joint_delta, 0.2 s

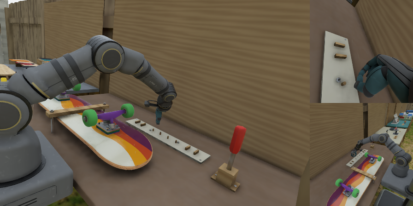R joints 15 50 13 70 29 40 -72, 630 20 37, 0 0 -100, 72 70 0, 0, tips 15 33 90, 16 43 91, 5 37 57. Torso joints 534. Base. Camera -4 -504 377, 72 64 -28, 68 -72 14

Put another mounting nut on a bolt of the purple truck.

R520467519582519455478503t499493501i499509500m500500501 B500500500
